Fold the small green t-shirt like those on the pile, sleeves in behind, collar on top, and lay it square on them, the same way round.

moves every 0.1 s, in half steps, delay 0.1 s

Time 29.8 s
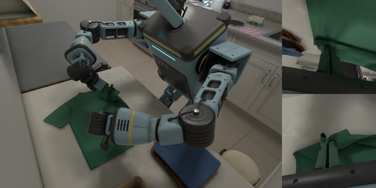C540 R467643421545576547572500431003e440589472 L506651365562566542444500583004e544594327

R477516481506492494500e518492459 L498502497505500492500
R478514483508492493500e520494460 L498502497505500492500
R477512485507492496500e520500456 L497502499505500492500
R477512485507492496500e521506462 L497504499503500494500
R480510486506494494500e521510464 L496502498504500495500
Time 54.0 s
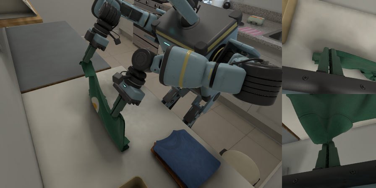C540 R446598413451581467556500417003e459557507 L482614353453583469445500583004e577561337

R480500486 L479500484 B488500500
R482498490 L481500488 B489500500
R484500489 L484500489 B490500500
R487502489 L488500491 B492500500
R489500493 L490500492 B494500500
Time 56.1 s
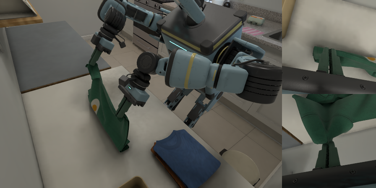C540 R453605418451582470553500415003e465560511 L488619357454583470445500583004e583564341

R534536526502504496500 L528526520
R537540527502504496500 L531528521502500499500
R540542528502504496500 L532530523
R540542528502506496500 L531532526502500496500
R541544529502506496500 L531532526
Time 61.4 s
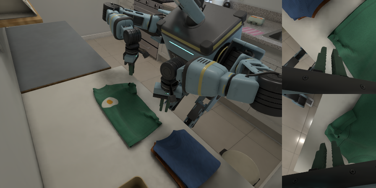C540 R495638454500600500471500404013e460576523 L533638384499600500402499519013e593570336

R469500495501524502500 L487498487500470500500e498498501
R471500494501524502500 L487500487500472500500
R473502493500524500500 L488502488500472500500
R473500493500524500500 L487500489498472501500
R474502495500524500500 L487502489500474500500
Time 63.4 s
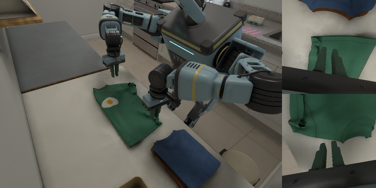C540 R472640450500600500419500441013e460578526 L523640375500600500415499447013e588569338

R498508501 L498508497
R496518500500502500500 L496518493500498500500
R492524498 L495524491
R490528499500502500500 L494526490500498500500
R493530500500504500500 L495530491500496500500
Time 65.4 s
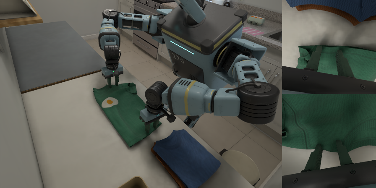C540 R470658449500600500417500444031e459586524 L521658373499600499417499444031e585578337

R501506502502500499497 L500506500500500500497
hold
R501506502500500500497 L500506500500500500497
hold
R501506502502500499497 L500506500500500500497
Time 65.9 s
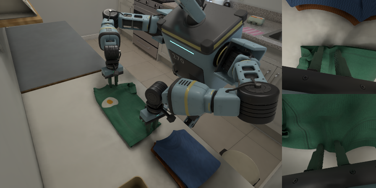C540 R470658449500600500417499444025e459586524 L521658373499600499417499444026e585578337

hold
R501506502501500497497 L502506499500500500497
hold
R501506502502500499497 L500506500500500500497
hold
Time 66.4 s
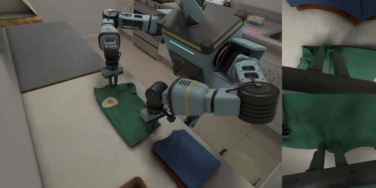C540 R470658449500600500417500444018e459586524 L521658373499600499417499444019e585578337

R500506500502500499497 L502506499502500499497
hold
R501506502500500500497 L500506500499500498497
hold
R501506502502500499497 L500506500500500500497
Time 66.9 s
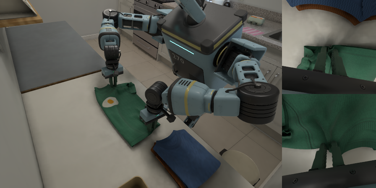C540 R470658449500600500417500444013e459586524 L521658373500600499417499444014e585578337

hold
R500506500502500499497 L502506499500500500497
hold
R501506502500500500497 L502506499500500500497
hold
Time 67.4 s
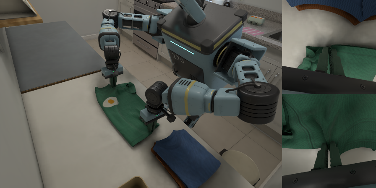C540 R470658449500600500417500444004e459586524 L521658373499600499417499444004e585578337

hold
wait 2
R499506503502500499508 L500506500501500497508
hold
L502506499500500500500
hold
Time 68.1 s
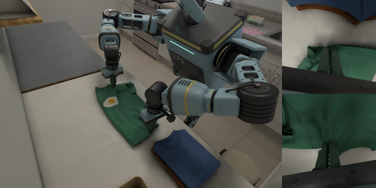C540 R470658449500600500417500444004e459586524 L521658373499600499417499444004e585578337

hold
hold
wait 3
R498490504502500499504 L501490497499500498504
R495474503 L500474496e504480502
R494460501 L497462495
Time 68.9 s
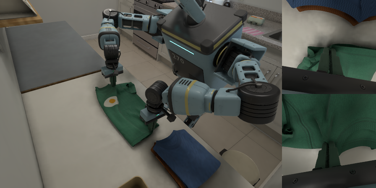C540 R469657450500600501417501444003e459586524 L521656372500600499417499444004e585578337

R492454502 L497456495
R488450500e502472508 L492452491
R484450496e502470503 L488450488
R479446492 L486446485
R478444490 L484444484
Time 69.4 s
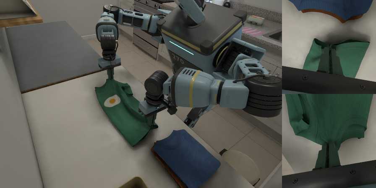C540 R466644449500600501417501444003e460580526 L519643370500600499417499445004e587572338

R478440490 L484440484
R479438489 L485438486
R486434492 L489434490e501470509
R492430498 L494432494e503466510
R497430499 L497430499e508466509
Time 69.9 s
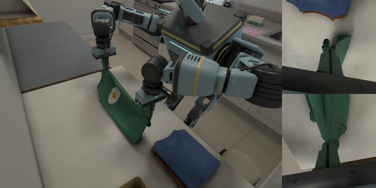C540 R461624447500600501417501444003e461571524 L515624366500600499417499445004e588563340

R500428500 L500428500
R501426502499500498500 L500426500
R498426501 L499426498
R498428501e511464496 L499428498
R500428500 L502428499
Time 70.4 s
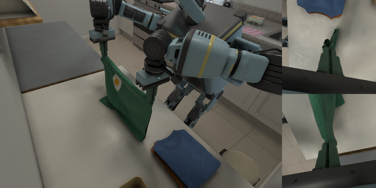C540 R461606447501600500417501444003e463565524 L515606366499600499417499445004e589557342

R503432501 L503432501
R504436502 L503436501e502470515
R506436506 L506438503
R510440508 L511440507
R512446509 L512444509
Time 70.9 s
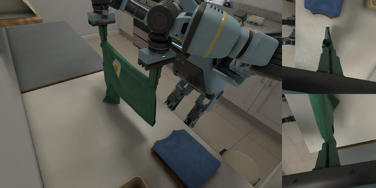C540 R462586448501600500417501444003e466555522 L517586367500600499417499445004e589548346

R515448510 L512448509
R515452510 L512452509
R515456510500498500500e513476502 L513456511
R512460509e514476504 L513460511
R511466507 L512466509
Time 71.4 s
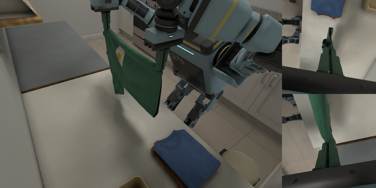C540 R466574451500600500417501444003e469550522 L520574370500600499417499445004e590544349

R508480505 L508480505
hold
hold
hold
hold
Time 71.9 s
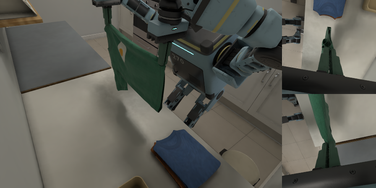C540 R467570451501600501417501444003e470548522 L522570370500600499417499445004e591542350

hold
hold
hold
hold
hold
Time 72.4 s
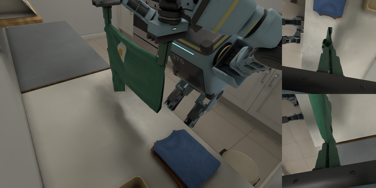C540 R467570451501600501417501444003e470548522 L522570370500600499417499445004e591542350

hold
hold
hold
hold
L500502500
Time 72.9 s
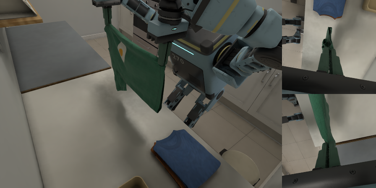C540 R467571451501600501417501444003e470548522 L522570370500600499417499445004e591542350

R497510499 L499510498
R497520499 L498520497e505502497
R496526498 L495524496
R494526497 L494524497
R489524493 L491526493
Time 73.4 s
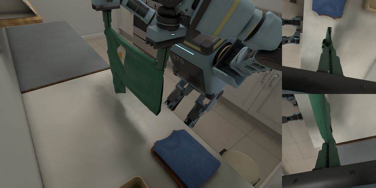C540 R466576451501600501417501444003e469550522 L521575370500600499417499445004e591543349

R487524489 L488526491
R483524487 L483524487
R477524485 L477522485
R474522483 L473522481
R470524481 L472524480
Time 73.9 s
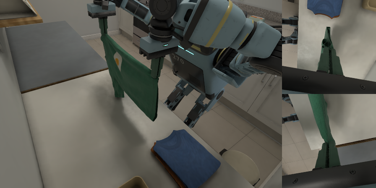C540 R461582447501600501417501444003e467554520 L515582366500600499417500445004e588547348

R468524477 L468524477
R468526477 L468526477
R469526479 L468528477
R469528479 L472528480
R470530481 L472528480
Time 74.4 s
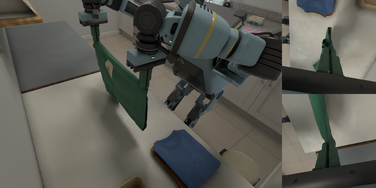C540 R452589441501600501417501444003e466557514 L507589360500600499417500445004e581551348

R472530480 L472530480e480510505
R472530480e499510482 L470532481
R472530480e500506481 L472530480
R470530481 L472530480
R472532480 L473532479
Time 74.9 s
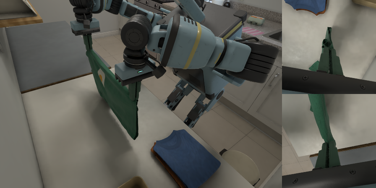C540 R445597436501600501417501444003e465560509 L499596355500600499417500445004e576554349

R473530481499502503500 L473528481
R474530483 L474528483
R474530483500500500500 L475528482
R476528484 L475530482
R478526483 L476528484
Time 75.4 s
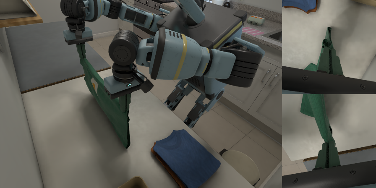C540 R437605431501600501417501444003e464564503 L492605350500600499417500445004e569559351

R477524485 L477526485
R478526487 L480524486
R480524486 L482522485
R483522487 L483520487
R484520489 L484520489
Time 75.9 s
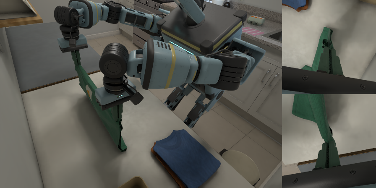C540 R431613427501600501417501444003e465569495 L486612346500600499417500445004e562565354

R485518490 L485518490
R488516491 L488516491
R492510495 L492510495
hold
hold
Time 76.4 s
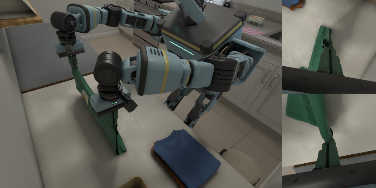C540 R428616425501600501417501444003e465571492 L483616344500600499417500445004e559567355

hold
hold
hold
hold
hold
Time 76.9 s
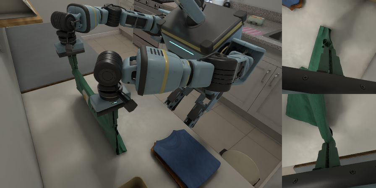C540 R428616425500600500417501444003e465571492 L483616344500600499417499445004e559567355

hold
hold
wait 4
R504508502 L504508502
R508516505 L508516505
R510518508 L510520506
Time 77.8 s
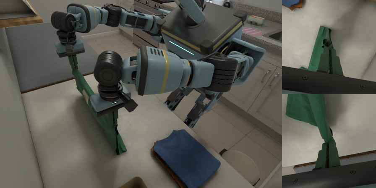C540 R429617425500600500417501444003e465571493 L483616344500600499417499445004e560567355

R511520510 L513520506
R512522509498500501500 L514520508499500503500
R515522510498500504500 L514522512498500504500
R518522510496500505500 L517522513498500504500
R517522513496500505500 L519522512496500505500
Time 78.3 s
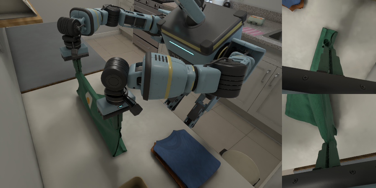C540 R433623428498600499417498444003e462574501 L487622347498600498417497445004e566568349

R518522515496500505500 L520524514497500506500
R521524516497500506500 L521524516497500506500e531498482
R523526515497500506500 L523524515497500506500e532496483
R523526515496500505500 L523524515497500506500e530496484
R521526516495500508500 L524526516495500508500e526502485
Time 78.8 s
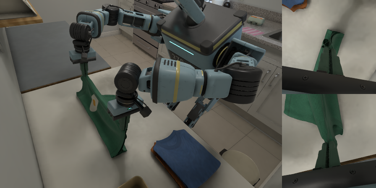C540 R438630432493600495418491444003e460576511 L493629351492599494417490445004e575568344

R521526516493500509500 L522528517493500509500
R524528516493500509500 L523530515493500509500
R523524515493502509500 L523524515493500509500
R521526516495502508500e499502526 L523526515495500508500
R521526516495500508500 L521526516495500508500
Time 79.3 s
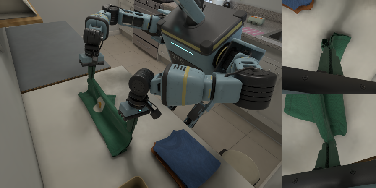C540 R444637436485598489418481445003e460578520 L499637355484598488419480446004e582569340

R521526516493500509500 L521526516495500508500
R521526516493500509500 L521524516493500509500
R520522514495500508500 L520522514493500509500
R517522513496500509500 L519522512495500508500
R518520510495500508500 L519522512497500506500
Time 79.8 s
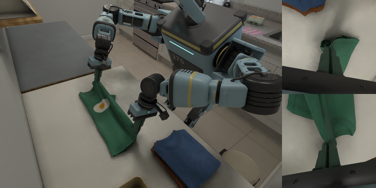C540 R450643440478596484420473447003e460579525 L504643359477596484420471447004e586571338

R516520511497500506500 L519520512497500506500
R514518512497500506500 L515516510494500506500
R515518510497500506500 L513516511494500506500
R512514509496500505500 L512514509496500505500
R511512507498500504500 L511512507498500504500e504498500
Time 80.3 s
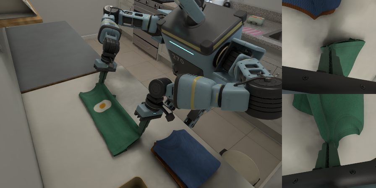C540 R454649443471594481422465448003e460583529 L509648362470593479422464448004e589573336

Re500498504 L508508505499500503500
R504502502498500501500 Le500502500
R500500500
hold
hold
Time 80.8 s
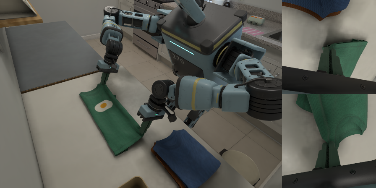C540 R456650444469593479423463448003e460583530 L510650363469593479423462449004e590573336

hold
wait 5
R504500502 L503500501498500501500
R509500507499500503500 L505500504
R512500509 L508500505498500504500
R513502511498500504500 L509502507498500504500
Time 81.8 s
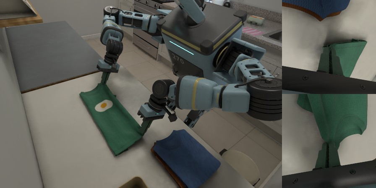C540 R457650444469592479423462448003e460583531 L511650363468592478423461449004e590573336

R513502511498500504500 L511502507498500504500
R516502511498500504500e502496511 L511502507498500504500
R516500511498500504500 L509502507498500504500
R514500508498500504500 L509502507
R512502509499500503500 L509504507499500503500
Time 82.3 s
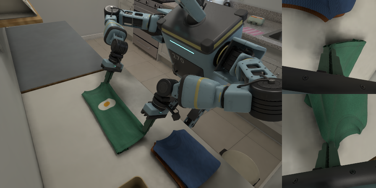C540 R461650447465591476425458449003e460583534 L514650365465590476425457450004e592574336

R510500508499500503500 L506500503498500504500
hold
hold
hold
hold
R506500503498500501500 L504500502498500501500
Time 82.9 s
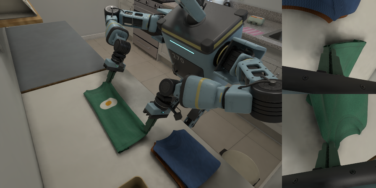C540 R463651449464590476425457450003e461584534 L515650366463589475426455450004e592574335

R510500506498500504500 L509500507498500504500
R512500509497500506500 L511500507496500505500
R513502511495500508500 L511502507497500506500
R513504511495500508500 L510504508495500508500
R512506509495500508500 L510504508495500508500
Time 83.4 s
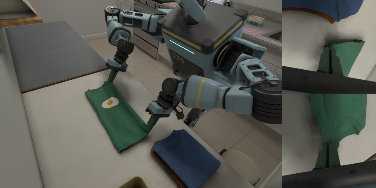C540 R466651451460587473427452451003e461585536 L517651367459587473428451452004e594575335

R509510507495500508500 L509508507495500508500
R508512505493500509500 L509512504493498509500
R506512503495500508500 L508512505493500509500
R505510504497500506500 L505510504494500506500
R501506502498500504500 L504506502498500504500
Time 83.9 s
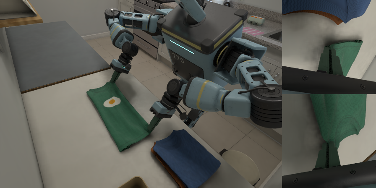C540 R468653452454583469431444454003e461589537 L519653369453582468432443455004e594579334

hold
R500500500
hold
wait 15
R500500500500500500517 L500500500500500500517
hold
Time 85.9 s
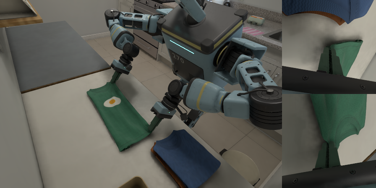C540 R468654452453582468432443454003e461589537 L520654369452581467432442455005e594579334

hold
hold
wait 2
R504500502502500499500 L501498502501500497500
R510498508505500492500 L510496506505500492500
R516494511509500488500 L517494509509500488500
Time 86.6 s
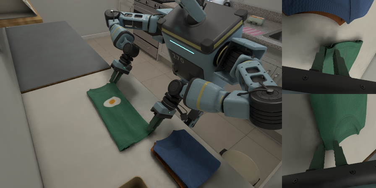C540 R469654452453583469431444454020e461589537 L520654369453582468432443455021e594579334

R521490511511500484500e500490500 L520490514511500484500e502476503
R521486511512502481500e501478497 L519488517512500481500
R518484510513502478500e501470497 L516486516513502478500
R519480509514502476500 L515482517514504476500
R518476508515504475500 L515478517515504475500
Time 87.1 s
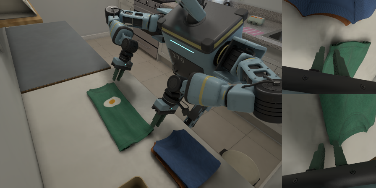C540 R473651455467592478423460450020e461584537 L525651373466591477424459450021e595573335

R514470501514508476500 L509472515515508477500
R510470494509514481500 L505472516510514482500
R503470489505520485500 L498470515504520486500
R497470483504522486500 L491470517503522489500
R493472481505520488500 L486472515502520492500
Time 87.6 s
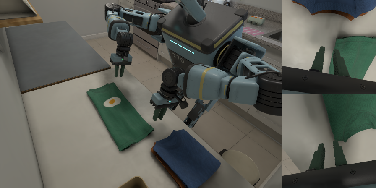C540 R477643455484598490412481456020e461579534 L527643377483598488412479456021e593568336

R492474479503516489500 L485474514502516492500
R494480482502512492500 L488480512500512493500
R497490490 L492490507
R498498497502502499500
R500500500
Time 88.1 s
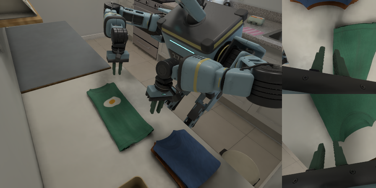C540 R475637451492599494406490468020e460577529 L523637381488599491406486468021e589565339

hold
B500500501
B499498507
B499494518
B498490529
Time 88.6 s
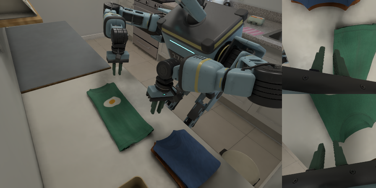C540 R475637449492600494407491465020e459577526 L526638380488599491407486466021e592565340

B497487539
B496485549
B496482557
B496480564
B496478569
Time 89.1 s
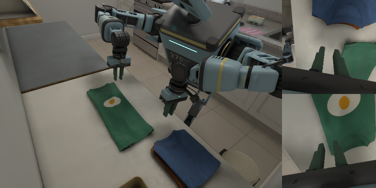C540 R479637437493600493414491450020e450577513 L540638377489599489414485451021e609565347

B496476574
B495475576
B495475577
B495476577
B496476575
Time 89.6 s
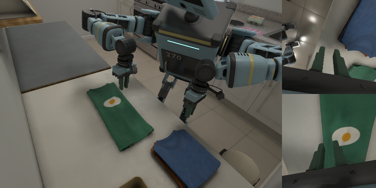C540 R488637418495600491432491428020e440577483 L564637379493599487432485428021e639565369

B496477571
B496479565
B496482559
B497484551
L502500499 B497487542
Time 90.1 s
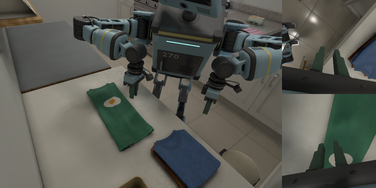C540 R502637403498600491454491412020e438577450 L586637386497599485454485413021e662565400

B498490532
B498493521
B499497510
hold
hold
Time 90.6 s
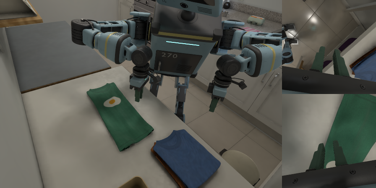C540 R507637400498600490460491409020e439577442 L591637388498599485460485409021e666565408

hold
hold
Le503508501
Le505526497
Le510542494
